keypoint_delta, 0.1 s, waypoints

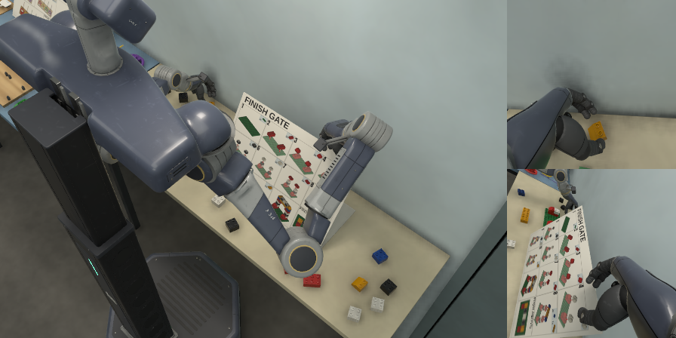R 195 1018 810, 0 100 0, -30 0 96, 42, tips 15 18 124, 24 75 125, 6 75 125, -10 40 66, -22 39 59. L -164 1283 1269, 34 94 -8, -23 0 -97, 42, tips 15 -18 125, 24 -75 126, 6 -76 125, -10 -40 66, -22 -39 59. Base. Camera 1328, 0 80 60, 100 1 0

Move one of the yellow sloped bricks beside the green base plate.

R500500500t500500500i500500500m500500500r500500499l500500500 L501511498501501507496501499t500497500i500502500m500502500r500500500l500500500 B500500500
